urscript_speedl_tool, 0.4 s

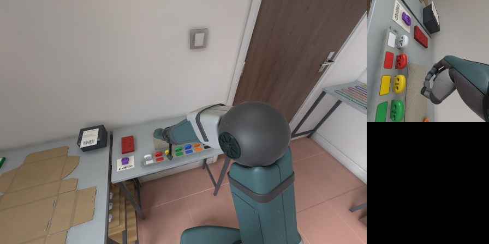R -90 610 504, 20 88 44, -89 -3 46, 0, tips 18 36 106, 20 52 108, 7 44 67. Base. Head 7 44. Camera 683, 0 69 72, 100 0 0

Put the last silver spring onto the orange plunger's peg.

speedl(in_tool([-0.109, -0.242, 0.063, 0.18, -0.08, 0.38]), a=5)
rq_move(255)
set_thumb([0.000, 0.000, 0.000])
set_index([0.000, 0.000, 0.000])
set_middle([0.000, 0.000, 0.000])
set_base([0.000, 0.000, 0.000])
set_head([0.00, 0.00])
